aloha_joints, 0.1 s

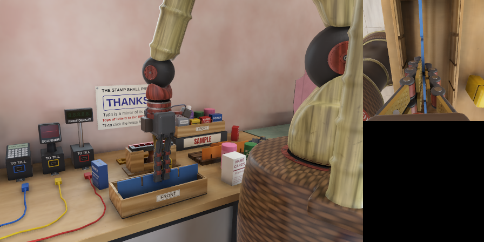R joints -15 6 42 112 -2 19 -54, 418 102 876, 1 -1 -100, 95 -32 1, 3. Torso joints 257. Camera -69 573 1179, 64 -74 -22, -75 -66 1
[-0.264, 0.106, 0.727, 1.962, -0.041, 0.340, -0.940, 0.02, 0.257]

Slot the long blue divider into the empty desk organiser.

[-0.257, 0.117, 0.735, 1.957, -0.017, 0.322, -0.969, 0.00, 0.257]
